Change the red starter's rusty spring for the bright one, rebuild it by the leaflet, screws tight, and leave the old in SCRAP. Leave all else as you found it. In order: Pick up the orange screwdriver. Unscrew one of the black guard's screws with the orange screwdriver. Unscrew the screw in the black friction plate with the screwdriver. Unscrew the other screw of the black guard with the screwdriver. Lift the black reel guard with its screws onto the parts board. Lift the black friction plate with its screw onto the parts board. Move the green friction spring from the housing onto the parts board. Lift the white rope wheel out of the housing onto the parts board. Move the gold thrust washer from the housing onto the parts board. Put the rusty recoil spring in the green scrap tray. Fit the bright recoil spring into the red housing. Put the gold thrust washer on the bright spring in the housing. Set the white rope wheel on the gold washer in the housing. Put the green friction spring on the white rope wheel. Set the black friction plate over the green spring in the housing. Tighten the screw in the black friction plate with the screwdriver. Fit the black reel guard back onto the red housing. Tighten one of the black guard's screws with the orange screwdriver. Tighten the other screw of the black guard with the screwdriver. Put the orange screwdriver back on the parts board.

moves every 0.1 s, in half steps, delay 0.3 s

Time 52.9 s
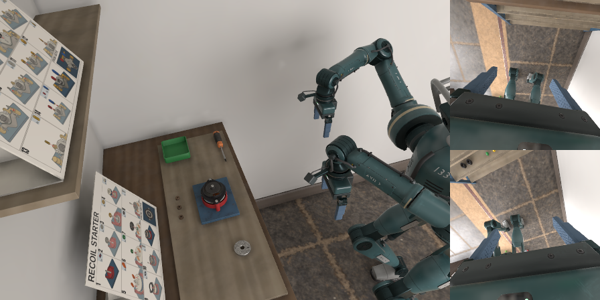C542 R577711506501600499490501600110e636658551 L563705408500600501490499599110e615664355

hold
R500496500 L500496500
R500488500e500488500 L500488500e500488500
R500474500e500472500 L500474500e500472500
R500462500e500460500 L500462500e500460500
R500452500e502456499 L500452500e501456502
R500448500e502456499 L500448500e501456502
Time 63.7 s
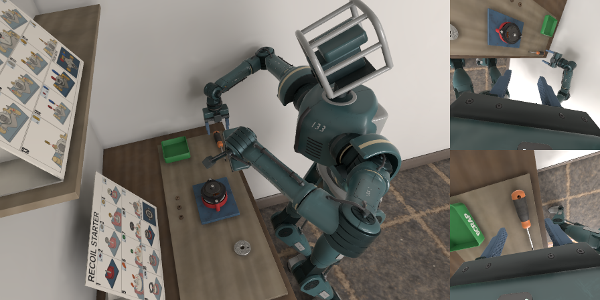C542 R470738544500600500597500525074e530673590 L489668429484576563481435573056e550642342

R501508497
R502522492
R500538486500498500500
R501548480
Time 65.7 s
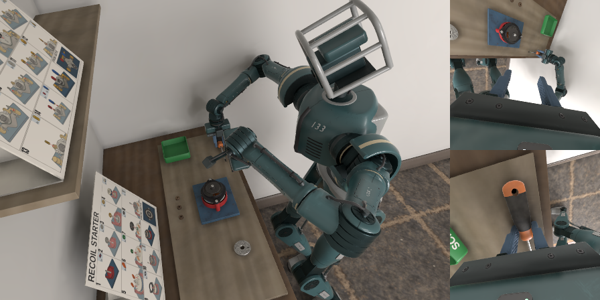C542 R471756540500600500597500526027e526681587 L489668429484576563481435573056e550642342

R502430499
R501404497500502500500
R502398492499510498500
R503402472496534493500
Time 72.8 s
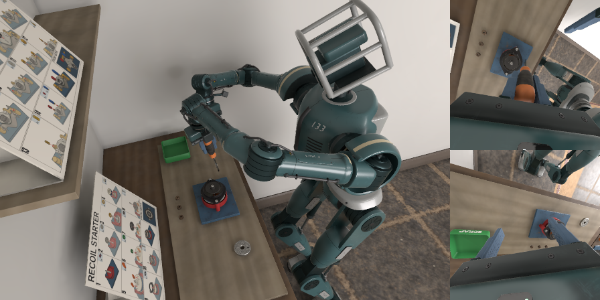C542 R469713512514597478572475436092e509686576 L467692465508599514592487537029e511644396

R473524564510392522500 L489510512496608505500e497514521
R476522557509400520500 L495512511500608500500e497518509
R479518548507414517500 L498512511502608499500e497514507
R486512533505440511500 L498514511500608500500
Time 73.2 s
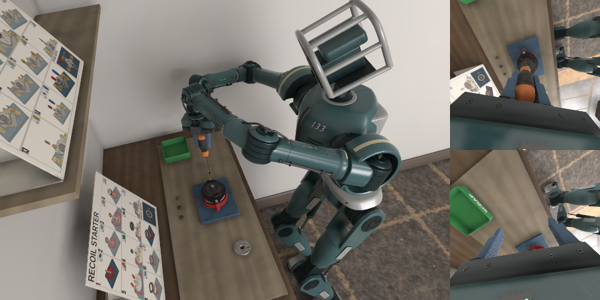C542 R464719526509599493599492506092e512684579 L462692469500600500594500465029e510644411

R492506517503472505500 L498512511500610500500
L498512508500600500500
R499500498500500500500 L497510507502582499500e499510503
L499506506500556500500e501502504
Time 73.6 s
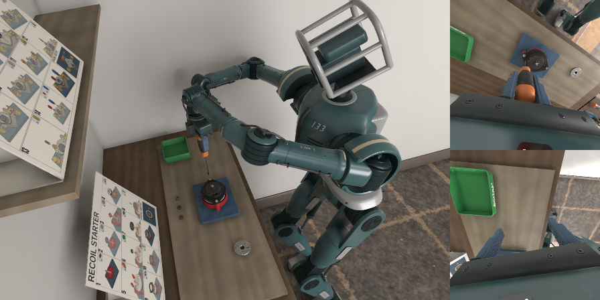C542 R460722535500600500584500554092e517681583 L462695471500600500551500414029e510648414

L499502503500526500500
hold
hold
L501510497503492498500
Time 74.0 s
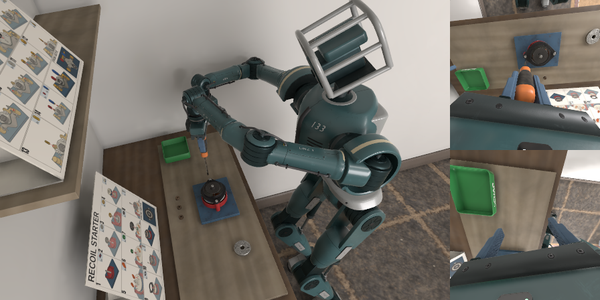C542 R460722535500600500583500556092e517681583 L461697472500600500491500400029e509650415

L503522498505486497500
L502528499503484498500
L502524499502486499500
L500518500
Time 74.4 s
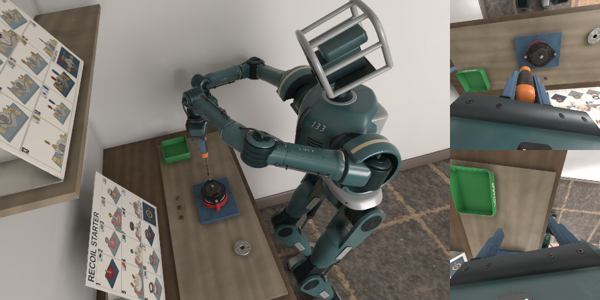C542 R460722535500600500583500556092e517681583 L462698472501600501494501400029e509651414

L500514500
L500510500
L501510502500492500500
L499508503500454500500
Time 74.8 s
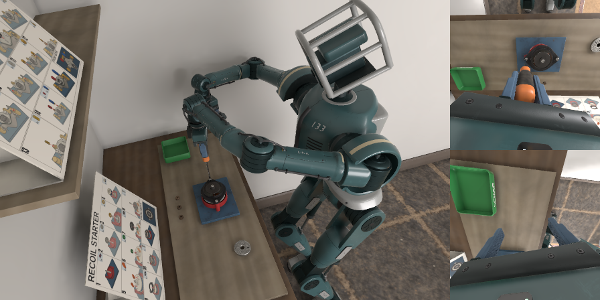C542 R460722535500600500583500556092e517681583 L462703472502600503502503400029e508654412

L499508503501414502500e501492494
L498508501501394502500e503486493
L498508501503386501500
L497508502503384501500
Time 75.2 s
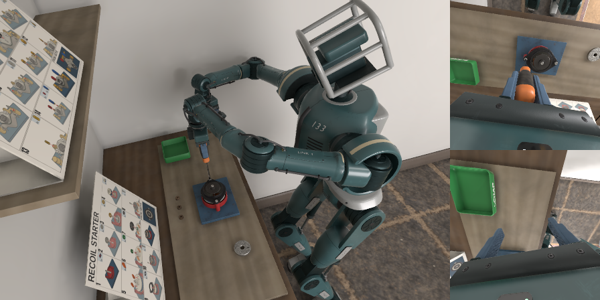C542 R460722535500600500583500556092e517681583 L462704472501600502515502401029e508654413

L497508502501386502500e502492499
L497508502501386502500e502486503
L497508502501386502500
L497508502501386502500
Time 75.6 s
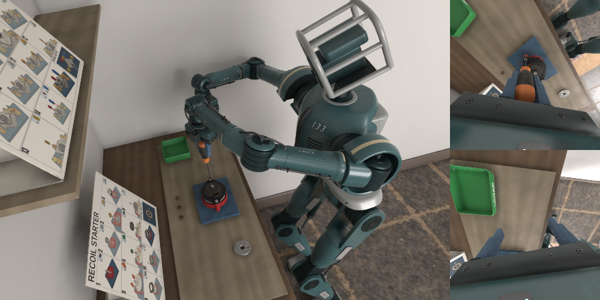C542 R460722535500600500583500556092e517681583 L462704472499600502586502450029e508652412

L497508502501386502500e503492505
L497508499501386502500e503488505
L497508499501388502500e503490505
L497508499499388503500e503492508
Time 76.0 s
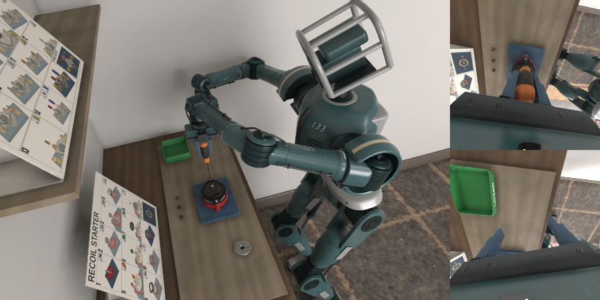C542 R460722535500600500583500556092e517681583 L462704472498600501598502519029e509649413

L497508499499386503500e503492508
L497508499499386503500e503492508
L497508499499384503500e504492509
L497510499498386501500e507492510
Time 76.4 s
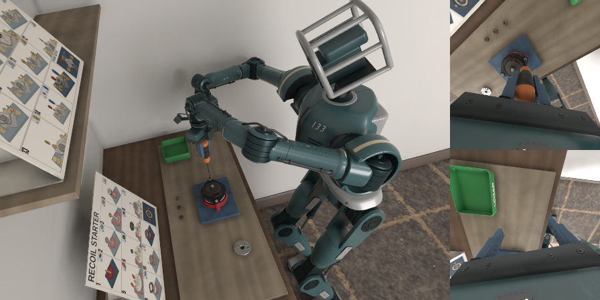C542 R460722535500600500583500556092e517681583 L462703472498600499545502589029e510647414

L499510498498386501500e504492509
L499510498498386501500e504492509
L499510498498388501500e504492507
L500510500498386501500e504494507
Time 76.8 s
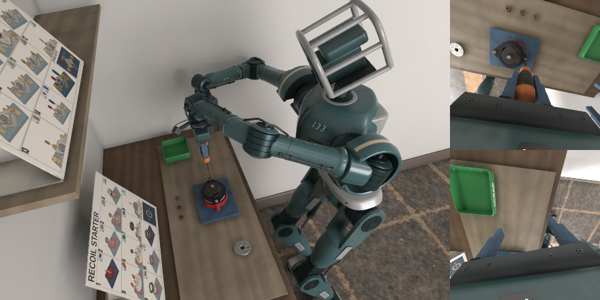C542 R460722535500600500583500556092e517681583 L461703472500600498465502594029e511645417

L502510499498386501500e503492505
L502510499498388501500e503492505
L500510500498394501500e503492505
L500510500497432499500e503496508
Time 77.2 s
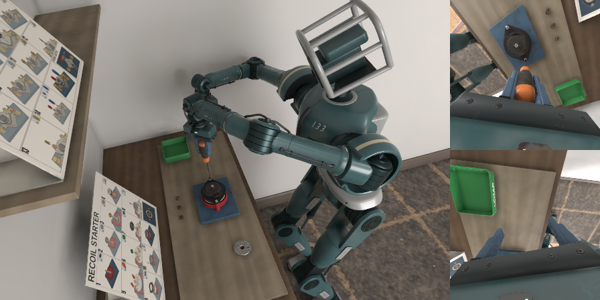C542 R460722535500600500583500556092e517681583 L462703472502600499408502538029e512643418

L500510500497474499500e501500504
hold
hold
L500500500
